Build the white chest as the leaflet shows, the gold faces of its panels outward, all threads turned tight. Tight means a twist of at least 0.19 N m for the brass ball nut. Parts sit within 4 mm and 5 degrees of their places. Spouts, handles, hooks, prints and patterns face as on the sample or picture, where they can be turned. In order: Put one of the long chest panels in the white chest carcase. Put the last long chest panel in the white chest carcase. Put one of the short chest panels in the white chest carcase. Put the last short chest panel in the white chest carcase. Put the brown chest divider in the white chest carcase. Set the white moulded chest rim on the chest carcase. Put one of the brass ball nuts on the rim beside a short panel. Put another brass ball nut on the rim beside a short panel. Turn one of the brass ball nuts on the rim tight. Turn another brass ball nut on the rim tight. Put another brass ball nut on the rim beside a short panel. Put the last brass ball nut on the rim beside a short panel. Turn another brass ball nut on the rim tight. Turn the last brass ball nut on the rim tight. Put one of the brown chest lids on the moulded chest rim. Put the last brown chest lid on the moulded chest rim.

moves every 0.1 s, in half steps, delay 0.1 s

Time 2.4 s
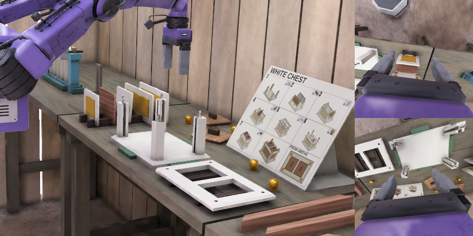C515 R501580692500600500453500588094e451525625 L399586763500600500453500588094e322562762

hold
R500494500 L500494500
R500482500e500482500 L500482500e500482500
R500464500e500464500 L500464500e500464500
R500446500e500448500 L500446500e500448500
R499432498e500442500 L499432498e503438501
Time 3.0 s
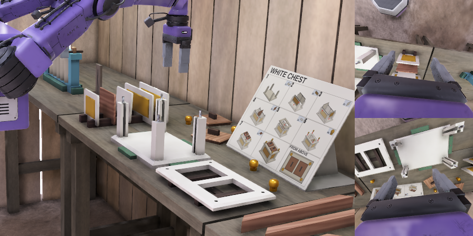C515 R501578692500600500453500588094e451523625 L400583763500600500453500588094e322560762

R499432498e498442501 L499432498e503438501
R500436500e498444501 L499436498e502440499
R500444500e500446500 L500444500e500444500
R500446500e500446500 L500446500e500446500
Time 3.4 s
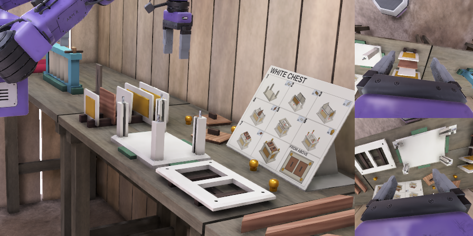C515 R501567692500600500453500589094e451513625 L399573763500600500453500588094e322550762

R500452500e502446499 L500450500e500448500
R501462497e502448499 L500462500e497454499
Re502464499
hold
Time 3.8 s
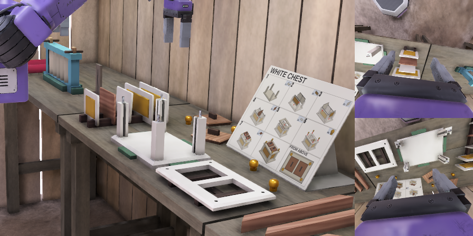C515 R501559692500600500453500588094e451505625 L399564763500600500453500588094e322542762

hold
L502498499
hold
R500498500
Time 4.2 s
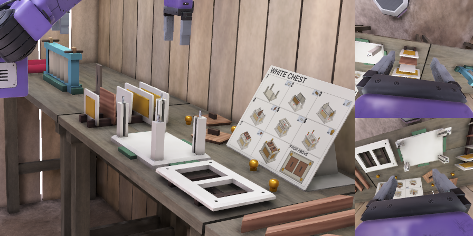C515 R501558692500600500453500588094e451502625 L399564763500600500453500588094e322540762

L499498498
B506500500
B519500500
B536500500
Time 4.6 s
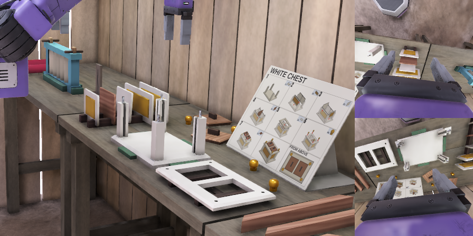C515 R501558693500600500453500588094e451503625 L400563763500600500453500588094e322540763

B548500500
B554500500
B551500500
B542500501
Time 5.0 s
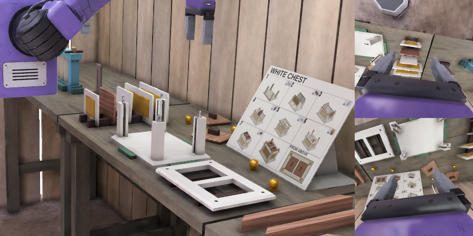C515 R520559703500600500453500588094e467502633 L419564773500600500453500588094e338540771

B526500501
hold
hold
hold
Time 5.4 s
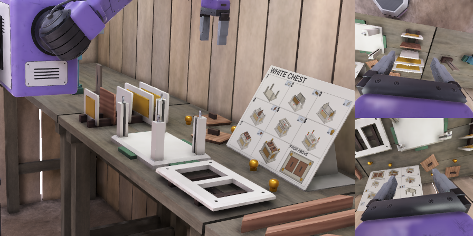C515 R529559707500600500453500588094e478503639 L427564778500600500453500588094e349540777

hold
hold
hold
hold
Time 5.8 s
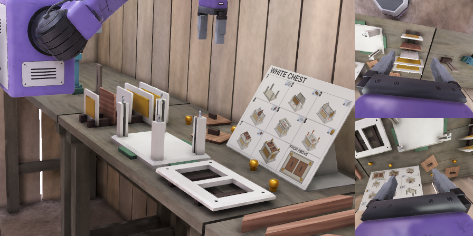C515 R528558707500600500453500588094e478503639 L426563777500600500453500588094e348540776

hold
hold
Re510504494
Re523510484
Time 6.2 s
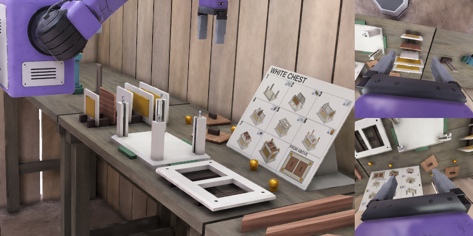C515 R527558707500600500453500588094e478503639 L426563777500600500453500588094e348540776

Re533518477
Re536524475
R499500498e538528477
Re537530480
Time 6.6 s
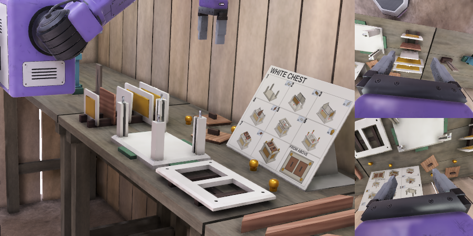C515 R528558707500600500453500588094e482505636 L426564777500600500453500588094e348540776

Re535534481
Re533534485
R502500499
hold
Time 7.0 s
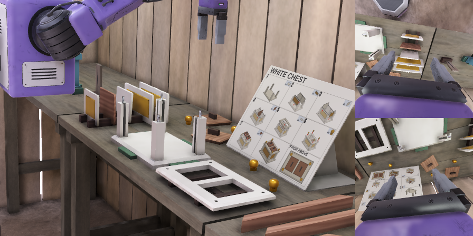C515 R527558707500600500453500588094e488510633 L426563777500600500453500588094e348540776

hold
hold
hold
hold
R501518478500500500460 L517514508500486500460
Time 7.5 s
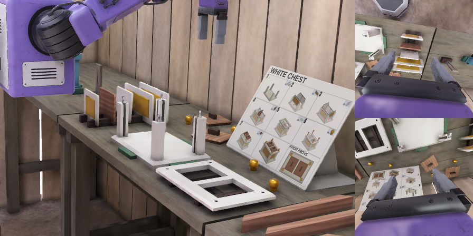C515 R527558707500600500453500588094e489511632 L426563777500600500453500588094e348540776

R501540455500500500460 L537530517500470500460
R503566425500500500467e539496406 L563550530500450500466
R504584404 L581564537500436500500
R503594390500498500500 L593574544502426499500
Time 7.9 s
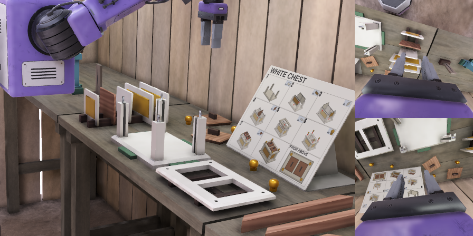C515 R527563701500600500453500588053e492510625 L430567780500600499442500582042e351537777

R503598386 L598580548502420499500
R500600385e526524386 L599582550502418499500
R498600386499498503500e522534390 L600582551501418497500
R498600386e516540396 L600582551502418496500
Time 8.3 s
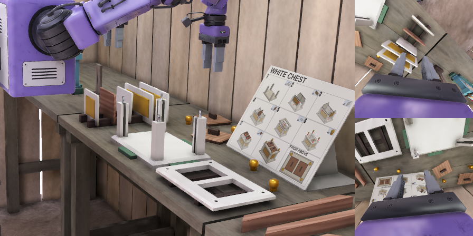C515 R528579684501600500453500588053e498512606 L445579787499600499414499550042e363528779

R501600387e509540400 L601580550502420496500
R503602386500498500500e504542404 L600580549503418498500
R501602387e498544405 L600580549502418499500
R501600387500498500500e493546408 L600582549502418499500
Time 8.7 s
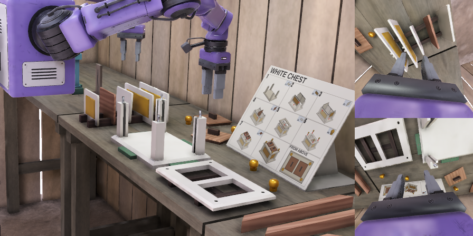C515 R529595665500600500452500588053e500518589 L461592795499600499400499508042e380524778

R500600385e489550413 L598582548501420497500
R500600385e484556413 L586578541502432496500
R500600385 L569572533502444496500
R501600387500498500500 L545552519501464497500
